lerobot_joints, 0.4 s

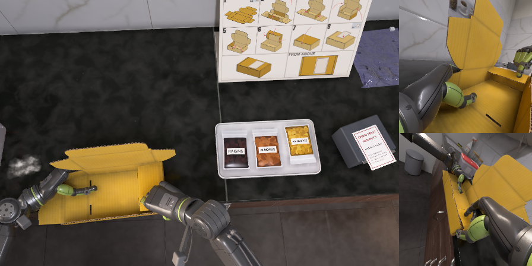R joints 49 33 -46 94 78 -64 -28, 512 -63 916, 7 19 -98, 36 91 20, 25, tips 18 18 125, 15 74 126, 6 43 73, -10 41 64, -21 39 58. L joints 24 26 -18 71 112 -43 -38, 579 134 868, 14 -86 -49, -87 13 -48, 40, tips 25 -24 124, 20 -80 125, 4 -76 125, -13 -72 122, -27 -74 109. Torso joints 420. Base. Camera 404 -176 1842, 33 2 -94, 9 -100 1
{"right_j1.pos": 49.2, "right_j2.pos": 32.8, "right_j3.pos": -46.5, "right_j4.pos": 93.9, "right_j5.pos": 78.0, "right_j6.pos": -64.0, "right_j7.pos": -27.6, "right_grip.pos": 26, "right_thumb_x.pos": 18.0, "right_thumb_y.pos": 18.0, "right_thumb_z.pos": 125.0, "right_index_x.pos": 14.6, "right_index_y.pos": 73.5, "right_index_z.pos": 125.6, "right_middle_x.pos": 6.2, "right_middle_y.pos": 43.2, "right_middle_z.pos": 72.8, "right_ring_x.pos": -9.5, "right_ring_y.pos": 40.5, "right_ring_z.pos": 64.5, "right_little_x.pos": -20.9, "right_little_y.pos": 39.4, "right_little_z.pos": 58.4, "left_j1.pos": 24.3, "left_j2.pos": 25.5, "left_j3.pos": -18.2, "left_j4.pos": 71.3, "left_j5.pos": 112.3, "left_j6.pos": -43.1, "left_j7.pos": -37.6, "left_grip.pos": 42, "left_thumb_x.pos": 24.7, "left_thumb_y.pos": -23.6, "left_thumb_z.pos": 123.9, "left_index_x.pos": 20.0, "left_index_y.pos": -80.5, "left_index_z.pos": 125.0, "left_middle_x.pos": 3.7, "left_middle_y.pos": -76.4, "left_middle_z.pos": 125.3, "left_ring_x.pos": -12.7, "left_ring_y.pos": -71.7, "left_ring_z.pos": 121.9, "left_little_x.pos": -26.9, "left_little_y.pos": -74.0, "left_little_z.pos": 109.3, "t1.pos": 420.0, "forward.pos": 0.0, "left.pos": 0.0, "turn_left.pos": 0.0}

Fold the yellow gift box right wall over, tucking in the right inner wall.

{"right_j1.pos": 55.0, "right_j2.pos": 26.2, "right_j3.pos": -47.4, "right_j4.pos": 78.1, "right_j5.pos": 88.7, "right_j6.pos": -72.6, "right_j7.pos": -49.1, "right_grip.pos": 15, "right_thumb_x.pos": 14.7, "right_thumb_y.pos": 21.3, "right_thumb_z.pos": 124.6, "right_index_x.pos": 14.8, "right_index_y.pos": 71.7, "right_index_z.pos": 125.5, "right_middle_x.pos": 6.1, "right_middle_y.pos": 43.4, "right_middle_z.pos": 72.4, "right_ring_x.pos": -9.6, "right_ring_y.pos": 40.5, "right_ring_z.pos": 63.8, "right_little_x.pos": -20.6, "right_little_y.pos": 39.4, "right_little_z.pos": 58.5, "left_j1.pos": 24.1, "left_j2.pos": 24.9, "left_j3.pos": -18.1, "left_j4.pos": 70.1, "left_j5.pos": 112.5, "left_j6.pos": -43.7, "left_j7.pos": -39.1, "left_grip.pos": 48, "left_thumb_x.pos": 14.7, "left_thumb_y.pos": -15.9, "left_thumb_z.pos": 124.8, "left_index_x.pos": 20.5, "left_index_y.pos": -77.2, "left_index_z.pos": 125.4, "left_middle_x.pos": 3.7, "left_middle_y.pos": -75.8, "left_middle_z.pos": 125.3, "left_ring_x.pos": -12.7, "left_ring_y.pos": -72.4, "left_ring_z.pos": 121.9, "left_little_x.pos": -27.6, "left_little_y.pos": -74.2, "left_little_z.pos": 109.2, "t1.pos": 419.8, "forward.pos": 0.1, "left.pos": 0.0, "turn_left.pos": 0.0}
